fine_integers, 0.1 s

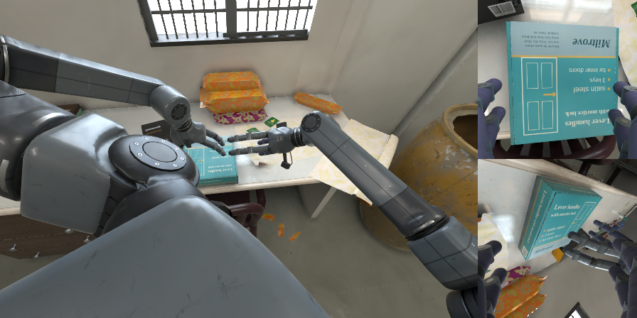R 401 443 916, -45 70 -56, -81 -5 58, 151, tips 22 -87 176, 22 87 176, -22 87 176, -22 -87 176. L 258 563 874, 23 14 -96, 86 -50 13, 151, tips 22 88 176, 22 -88 176, -22 -88 176, -22 88 176. Camera 94 64 1429, 37 53 -77, 82 -57 0
40129,44279,91605,-16884,20971,14154,15130,2211,-8746,17598,2211,8725,17605,-2211,8727,17604,-2211,-8728,17604,25774,56307,87409,-26781,-15712,-4302,15130,2211,8752,17596,2211,-8758,17590,-2211,-8784,17597,-2211,8813,17619

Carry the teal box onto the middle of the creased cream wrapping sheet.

37041,45981,90981,-16875,20961,14167,15130,2211,-8739,17601,2211,8718,17607,-2211,8718,17607,-2211,-8718,17607,25443,58660,87595,-27175,-15919,-4899,15130,2211,8759,17590,2211,-8758,17590,-2211,-8773,17606,-2211,8818,17621
